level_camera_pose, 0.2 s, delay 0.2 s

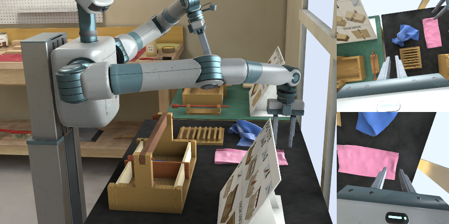R 404 674 1641, -4 100 0, 99 4 -11, 45. L 164 415 2038, 30 95 -5, -12 -1 -99, 18. Base. Camera 1559, -1 31 95, 100 3 0
R601668660496600500599504489045 L541604760530595495488499401018 B500500500

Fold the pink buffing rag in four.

R601680659495600500599505489045
